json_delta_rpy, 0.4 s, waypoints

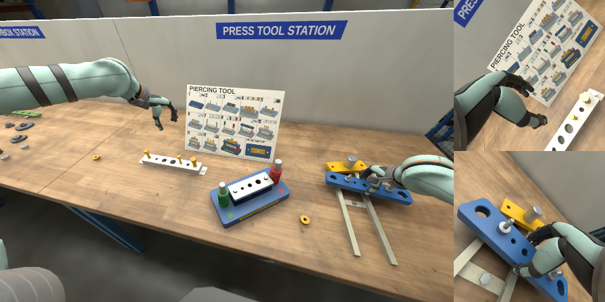R 561 -349 48, 0 0 -100, 99 -13 0, 44, tips 13 11 105, 20 67 105, 5 67 105. L 547 340 222, -1 0 -100, -97 25 1, 48, tips 13 -9 105, 20 -69 105, 5 -69 106. Base. Camera 146 19 518, 70 20 -68, 24 -97 -3

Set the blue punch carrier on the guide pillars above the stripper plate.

{"right": {"position": {"x": -14.8, "y": 51.0, "z": 85.7}, "rotation": {"roll": -0.2, "pitch": -0.4, "yaw": 6.3}, "grip": 0.36, "thumb": {"thumb_x": 3.6, "thumb_y": 39.9, "thumb_z": -14.3}, "index": {"index_x": -1.9, "index_y": -22.7, "index_z": -5.1}, "middle": {"middle_x": -0.3, "middle_y": -20.6, "middle_z": -6.6}}, "left": {"position": {"x": -2.6, "y": 2.0, "z": 0.6}, "rotation": {"roll": -0.1, "pitch": -0.2, "yaw": 0.0}, "grip": 0.60, "thumb": {"thumb_x": -0.7, "thumb_y": 0.6, "thumb_z": 0.0}, "index": {"index_x": 0.0, "index_y": -0.2, "index_z": 0.0}, "middle": {"middle_x": -0.1, "middle_y": -0.1, "middle_z": 0.0}}, "base": {"forward": 0.2, "left": 0.4, "turn_left": 0.0}}
